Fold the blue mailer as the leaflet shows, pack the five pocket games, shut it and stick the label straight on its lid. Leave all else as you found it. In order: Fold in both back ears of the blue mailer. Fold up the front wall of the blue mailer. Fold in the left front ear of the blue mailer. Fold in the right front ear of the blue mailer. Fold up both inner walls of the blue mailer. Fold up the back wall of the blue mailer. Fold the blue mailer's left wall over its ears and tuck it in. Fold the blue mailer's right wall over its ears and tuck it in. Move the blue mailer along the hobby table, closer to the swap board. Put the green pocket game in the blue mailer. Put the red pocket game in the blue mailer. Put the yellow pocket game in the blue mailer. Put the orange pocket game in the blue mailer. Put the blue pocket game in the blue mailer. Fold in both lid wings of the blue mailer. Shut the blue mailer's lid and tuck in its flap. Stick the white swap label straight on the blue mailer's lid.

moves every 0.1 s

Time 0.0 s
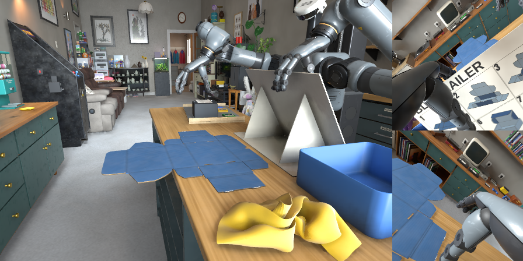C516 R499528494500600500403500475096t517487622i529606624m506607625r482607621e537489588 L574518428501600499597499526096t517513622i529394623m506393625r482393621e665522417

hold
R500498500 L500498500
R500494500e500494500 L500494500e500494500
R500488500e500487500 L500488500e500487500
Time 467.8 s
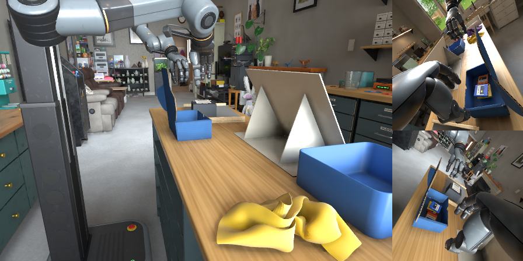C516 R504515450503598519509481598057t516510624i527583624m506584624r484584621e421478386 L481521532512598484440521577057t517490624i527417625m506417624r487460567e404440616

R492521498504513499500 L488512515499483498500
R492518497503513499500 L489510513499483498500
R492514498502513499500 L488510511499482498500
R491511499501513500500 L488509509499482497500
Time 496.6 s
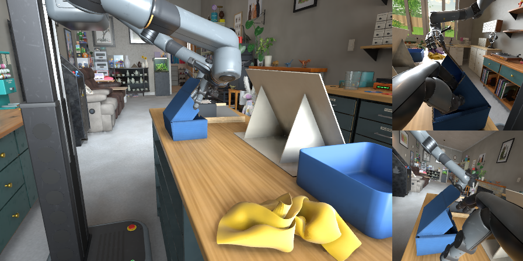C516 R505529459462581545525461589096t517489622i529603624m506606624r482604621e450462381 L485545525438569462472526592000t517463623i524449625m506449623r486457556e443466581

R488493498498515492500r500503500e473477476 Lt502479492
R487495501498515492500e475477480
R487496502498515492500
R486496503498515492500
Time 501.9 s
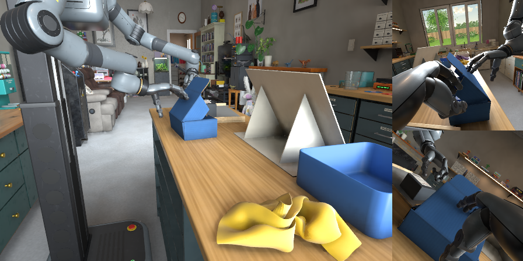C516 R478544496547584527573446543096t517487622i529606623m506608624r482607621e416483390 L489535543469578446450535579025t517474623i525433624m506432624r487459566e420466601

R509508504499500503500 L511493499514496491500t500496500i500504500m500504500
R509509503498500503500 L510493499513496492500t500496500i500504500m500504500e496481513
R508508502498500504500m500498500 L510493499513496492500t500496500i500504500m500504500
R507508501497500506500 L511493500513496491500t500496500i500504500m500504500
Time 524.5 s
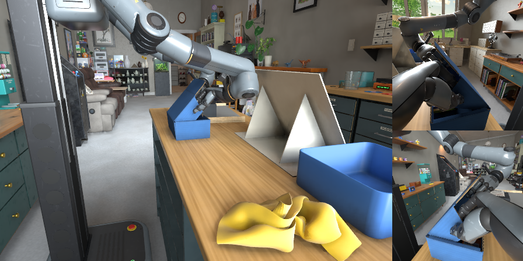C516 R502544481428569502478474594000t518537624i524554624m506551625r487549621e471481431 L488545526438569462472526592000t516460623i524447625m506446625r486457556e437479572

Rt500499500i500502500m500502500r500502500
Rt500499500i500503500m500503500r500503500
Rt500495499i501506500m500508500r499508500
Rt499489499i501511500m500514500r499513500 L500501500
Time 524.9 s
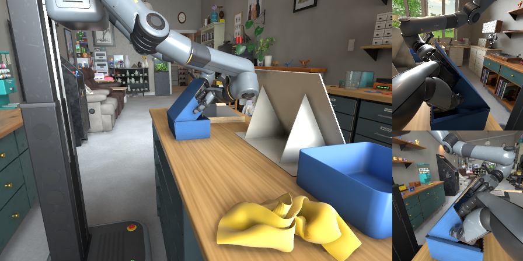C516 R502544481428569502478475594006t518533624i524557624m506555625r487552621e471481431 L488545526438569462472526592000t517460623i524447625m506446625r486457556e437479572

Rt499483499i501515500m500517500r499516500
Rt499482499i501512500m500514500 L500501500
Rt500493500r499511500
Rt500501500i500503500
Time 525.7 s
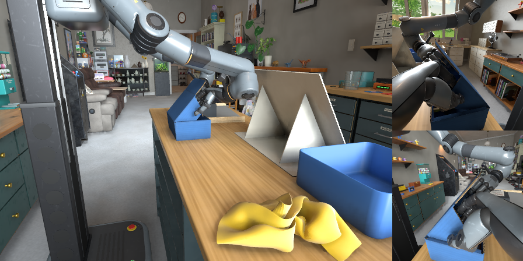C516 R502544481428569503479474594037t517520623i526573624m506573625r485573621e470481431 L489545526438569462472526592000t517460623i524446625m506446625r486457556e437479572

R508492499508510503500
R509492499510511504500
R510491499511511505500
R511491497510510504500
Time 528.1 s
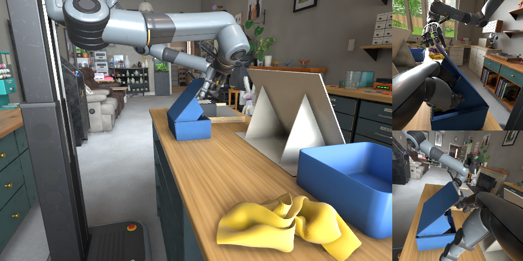C516 R510522461462587530526479594096t517487622i529604624m506607625r482606621e443479392 L488545526438569462472526592000t517460623i524446625m506447624r486457556e437479572

R495485506492514492500
R494486510492514493500
R493487513493514494500
R493488516494515494500
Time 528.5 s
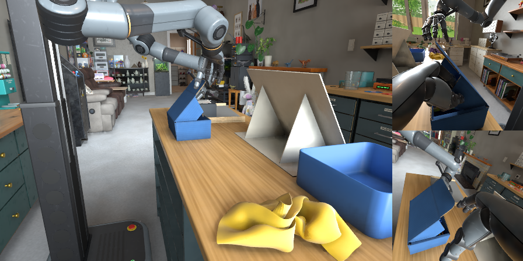C516 R509517464476594526542486590096t517487622i529606623m506607625r482607621e434478387 L488545526438569462472526592000t517460623i524446625m506447624r486457556e437479572

R493488518494516494500
R492489520494516494500
R492491521495516494500
R492493523495516494500
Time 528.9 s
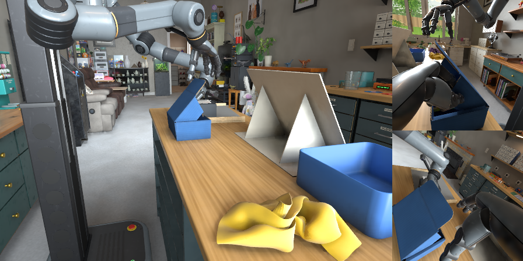C516 R506512474492598521563489577096t517487622i529606623m506607625r482607621e427480388 L488545526438569462472526592000t517460623i524446625m506447624r486457556e437479572

R492495524495516495500
R492496524496516495500
R492499525497517494500
R492502526497517493500
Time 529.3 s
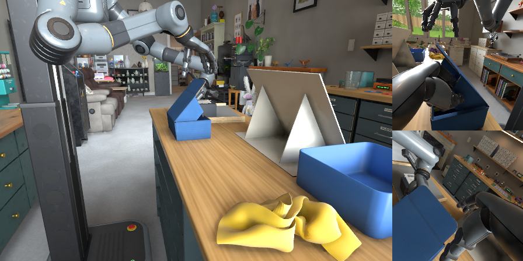C516 R502510484504599516580487559096t517487622i529606623m506607625r482607621e422489399 L488545526438569462472526592000t517460623i524446625m506447624r486457556e437479572

R492505527497516493500
R491508528498516493500
R491511528499517493500
R492513527500516492500
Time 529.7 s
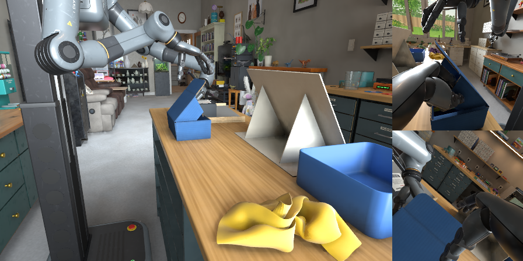C516 R499513494516598511590481540096t517487622i529606623m506607625r482607621e414496415 L488545526438569462472526592000t517460623i524446625m506447624r486457556e437479572

R494518522501513489500
R496525514502509486500e482499505
R498528507503504487500
R501525502503501490500 Lt503476489i499517492m500508495
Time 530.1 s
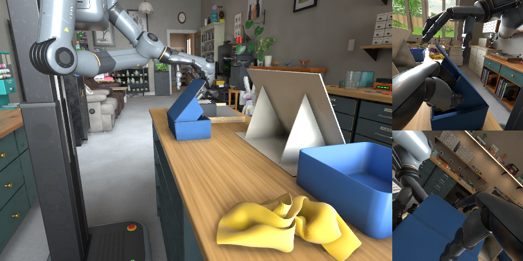C516 R497523503536593509590463523096t517487622i529606623m506607625r482607621e407497420 L488545526438569462472526592000t517460623i524445625m506447624r486457556e437479572

R503521500502500494500
R504517500
R503512500500499499500
Ri500496502
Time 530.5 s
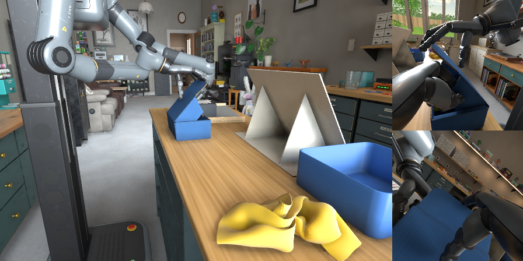C516 R499529504542590511588457522096t517487622i530611622m506607625r482607621e407497419 L488545526438569462472526592000t517460623i524446625m506446624r486457556e437479572

Ri499494503
Ri499492503
Ri499492503
R499503499499500501500i499492503
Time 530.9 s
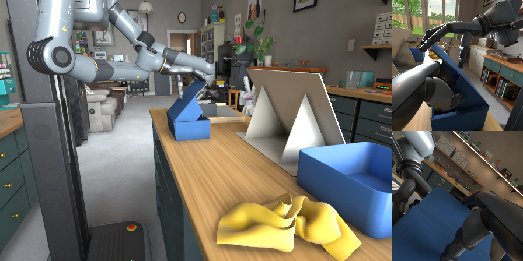C516 R499529504542590512587456523096t517488622i529609622m506607625r482607621e407497419 L488545526438569462472526592000t517460623i524446625m506446624r486457556e437479572

hold
Ri499491503
Ri499491503
hold
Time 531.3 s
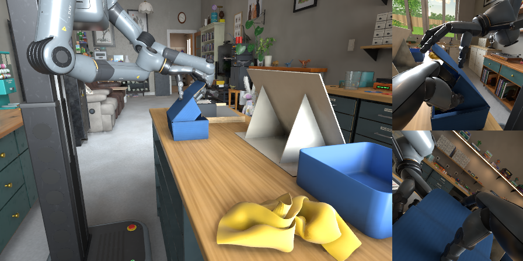C516 R499529504542590511587457522096t517487622i529605624m506607625r482607621e407497419 L488545526438569462472526592000t517460623i524446625m506446624r486457556e437479572

Lt501488496i499509497m500505498
R499503500 Lt500501500i500501500m500501500
R500503500 Li500499500m500499500
R501503500 Lt500501500i500498500m500498500
L502497501498497499500t500501499i500498499m500497499
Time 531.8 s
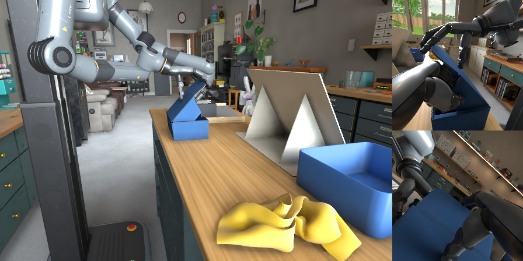C516 R500530504542590511587457522096t517487622i529605624m506607625r482607621e407497419 L489545526438569461472526592003t517463624i524444625m506444624r486457556e437479572

L506493502493493499500i500497500m500497500
Ri500496501 L508491504490490499500t500507499i501492500m500492500r500501504
L508491504488489499500t501514499i501487500m500487500r500503506
L508492506489490499500t501519499i501486500m500486500r500502507
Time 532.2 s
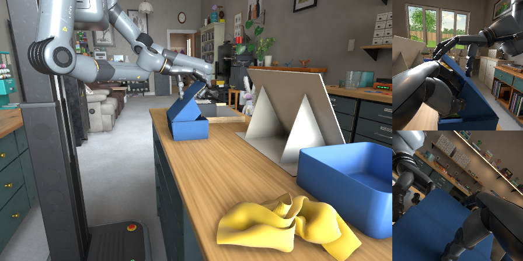C516 R500530504542590511587457522096t517487622i529604624m506607625r482607621e407497420 L492541527447562443459540582023t517473623i525434625m506434624r487459561e435480573

L507491509491491499500t500512500r500501506
L503493516493493499500t500504501r500500504
Ri500496501 L497496524496496499500r500500503
Ri499495501 L492497530499499499500t500498500m500499500
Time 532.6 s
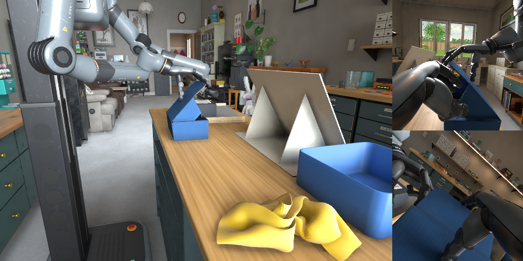C516 R500530504542590511587457523096t517487622i529603624m506607625r482607621e407497420 L493538535453558434453547575038t517481624i526427625m506427624r487460566e432480576

Ri499494502 L489498533502502499500
Rt501501500 L490499526503502500500
Rt501500500i499494502 L495499512
Rt500499499i499492502 L499500502
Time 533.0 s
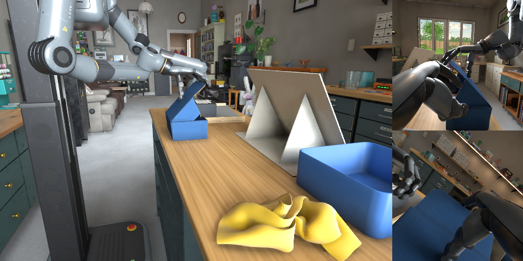C516 R499530504542590511587457523096t517486621i529601625m506607625r482607621e407497420 L490538543452560436455545577037t517480623i526427625m506427624r487460566e429479581

R500501499t500499499
Rt500498499
Rt500498499
Rt500501502
Rt500503502
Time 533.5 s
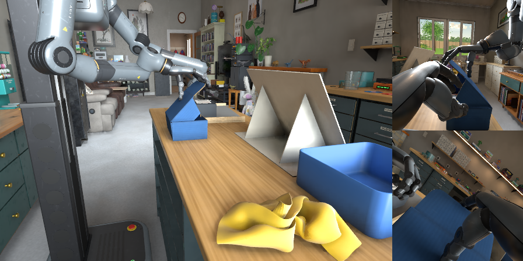C516 R500530504542590511587457523096t517484620i528599625m506607625r482607621e407497420 L490538543452560436455545577037t517480623i526427625m506427624r487460566e430479580

hold
Li500501500
R503504500499500504500t500503501 L492499503502499496500t500496500i499506500m500505500e483502513
R507509500498501508500 L479498508505498490500e456507526
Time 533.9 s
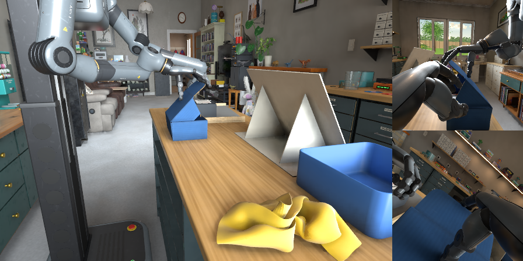C516 R500530504540591511588459523096t517485621i528599625m506607625r482607621e408497420 L489537543454562437455546577035t517479623i526429625m506427624r487459566e427480583

R509512501496501511500t500503501 L468497511507497487500t500496500i499506499e441507529
R510514502496501513500i500497500 L465496510508496486500t500497500i499506499m500505500
R511515502497500514500t500504501e523504511 L467498507508497486500t500497500i500505500
R511517502496500515500e531503506 L470500504507497485500t500497500m500505500
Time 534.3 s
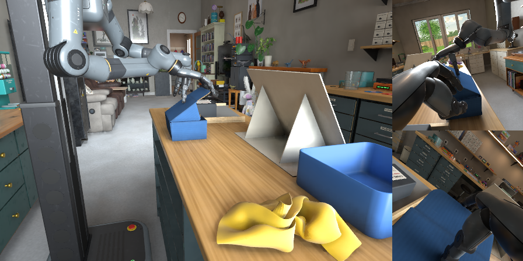C516 R504536505522597506595477523096t517486622i528597625m506607625r482607621e415499425 L475537548471577443461545581024t517475623i525436624m506434624r487460566e401481594

R511518502496501515500t500503501i500496501e531502507 L472501499507497485500t500497500i500504500m500505500
R510518502497501514500t500503501i499495502e528500507 L472504495507497486500t500496500i500505500m500505500
R508516502497500512500e528498504 L472507490506497486500i500505500m500505500
R507515501497500510500i500497501e524498503 L473509485506497485500t500496500i500505500m500505500
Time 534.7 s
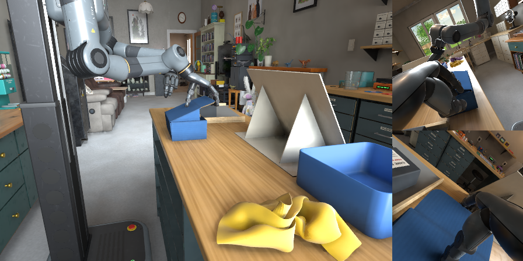C516 R507543505503600501597497523096t516486621i528597626m506607625r482607621e428499428 L465538547490586451466544583015t517472623i525441625m506439624r487460566e380479596

R506514501498501507500i500498500e516499506 L476511479506498484500t500496500i500505500m500505500
R506512500499501505500i500499500 L478513475506498485500t500496500i500505500m500505500
R504508500t501504502i500501500 L481515471506497485500t499496500i500505500m500505500
R502503500500500501500t501505502 L484518467505496485500t499496500m500504500
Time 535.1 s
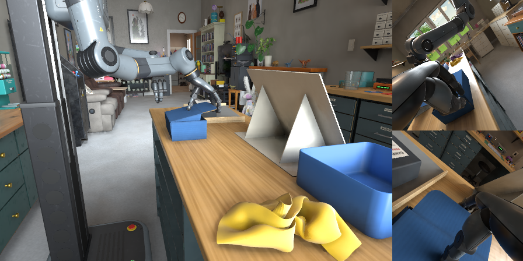C516 R509549505491600498597509522096t517486621i528596626m506607625r482607621e433499430 L455544536516590460474543587004t517467623i524447625m506446625r487459566e364478590

R501501500i500501500 L491519463505496485500t500496500m500503500
Ri500501499 L498521459504497485500t500496500
Ri500502499 L503522456504497487500t500496500
Ri500504499 L506523456504496488500t500496500
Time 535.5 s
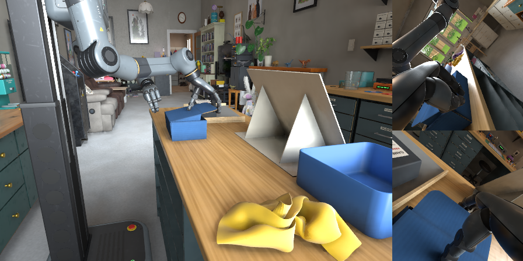C516 R509549505491600498597510522096t517487622i528597625m506607625r482607621e434499431 L454553519537587467479542588000t517462623i524449625m506449625r487460566e358483579

Ri501507498 L505516468502497491500t500495500
Ri501507498 L502507486t501490497i500505498m500505498r500500499
Lt503476489i499513494m500511493r500500497
L500500501t505470484i499517492m500515491
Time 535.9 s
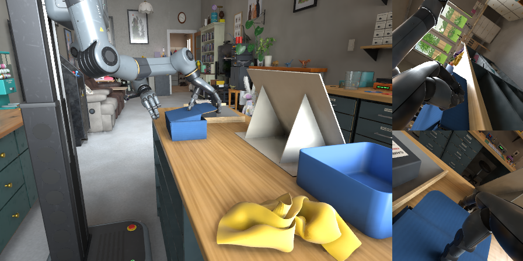C516 R509549505491600498597509522096t517487622i529605623m506607625r482607621e434499431 L456557510545584470480542588000t516458623i524449625m506451624r487459565e358486573

Lt507463478i498521489m500517489r500500497
Lt507465479r500500497
R500500500500500498500 L501500498500499500500r500500497
R498499501501500493500 L504501491499499498500r500500497
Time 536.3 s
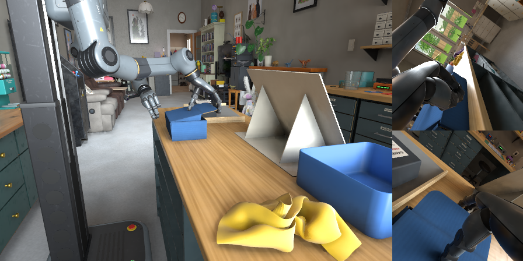C516 R509549505492600498597508522096t517487622i529606623m506607625r482607621e433499430 L456557510545584470479543588000t516455622i524449625m506453623r487459561e358486573

R496498501503500488500 L507502483498498496500t506468481i498520490m500514491r500500497
R494498501503500487500t500504501 L509502480497498495500t506469482i498519490m500513491
R493498500503500488500 L509502479497498495500r500499498
R491501499503500491500 L510502481498498496500
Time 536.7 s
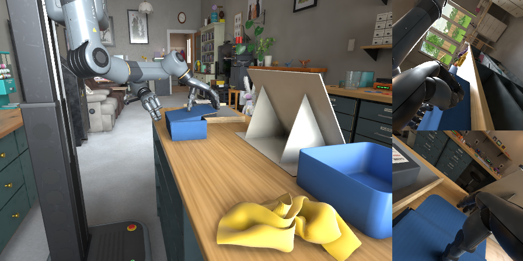C516 R508547506509600502597491522096t516490623i529606623m506607625r482607621e427499427 L460558502552580468480547586000t516455622i524449625m506453623r487459558e360490568

R489504499t502500500 L510503482498498497500t506468481i498520490m500514491r500499499
R487508499499500504500 L512504482498499497500t507467480r500499499
R488509499497500509500t502497499 L512505485499499498500r500499499
R493507499498500508500t501496499 L508503492t506468481
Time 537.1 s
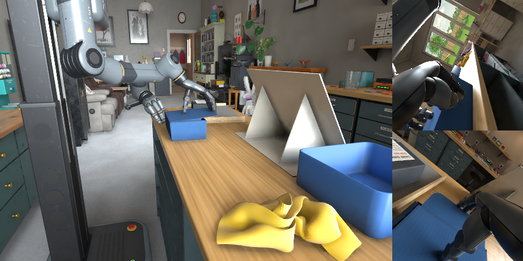C516 R503550505506600501597494522096t517491623i529606623m506608625r482607621e424499426 L465559494555577467480550584000t516455622i524449625m506453623r487458557e364493563

R498504500499500505500t500496498
Rt500496498
Rm500497500 Lt506469481
Rt499499500
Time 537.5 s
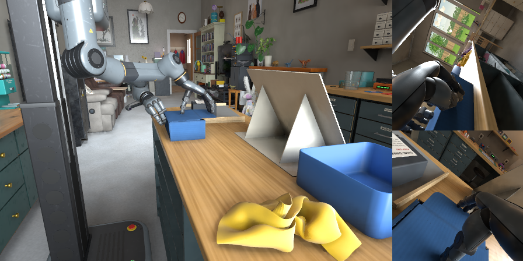C516 R502551505501600500598499522096t518487621i529606623m506609624r482607621e425499427 L466560494556577468480550584000t516455622i524449625m506453623r486457557e365493563

Rt499501501 Lt506468481
Rm500496500 Lt506468480i498521489m500515490
Rt500501501 Lt506468481m500514491
Rm500495501 Li498520490
